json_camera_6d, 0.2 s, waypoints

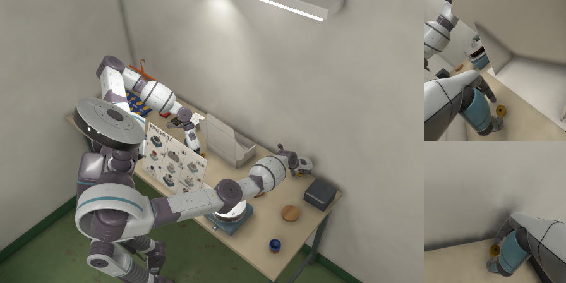R 475 171 2047, 2 55 83, 99 -15 8, 25, tips 21 26 153, 22 89 155, 8 54 93. L -106 85 2128, 4 69 72, -49 -62 62, 25, tips 21 -26 153, 22 -89 155, 9 -54 93. Base. Camera 2440, -4 -69 -72
{"right": {"position": [0.475, 0.171, 2.047], "rotation": [-0.167, -0.820, 0.547, 0.986, -0.148, 0.080], "gripper": 0.025, "thumb": [0.021, 0.026, 0.153], "index": [0.022, 0.089, 0.155], "middle": [0.008, 0.054, 0.093]}, "left": {"position": [-0.106, 0.085, 2.128], "rotation": [-0.873, 0.376, -0.309, -0.485, -0.620, 0.617], "gripper": 0.025, "thumb": [0.021, -0.026, 0.153], "index": [0.022, -0.089, 0.155], "middle": [0.009, -0.054, 0.093]}, "base": [0.000, 0.000, 0.000]}

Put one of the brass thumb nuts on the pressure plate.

{"right": {"position": [0.476, 0.172, 2.048], "rotation": [-0.168, -0.820, 0.547, 0.986, -0.150, 0.078], "gripper": 0.018, "thumb": [0.021, 0.032, 0.153], "index": [0.022, 0.084, 0.155], "middle": [0.008, 0.054, 0.093]}, "left": {"position": [-0.105, 0.085, 2.129], "rotation": [-0.873, 0.376, -0.310, -0.485, -0.620, 0.617], "gripper": 0.025, "thumb": [0.021, -0.027, 0.153], "index": [0.022, -0.090, 0.155], "middle": [0.009, -0.054, 0.093]}, "base": [0.000, 0.000, 0.000]}
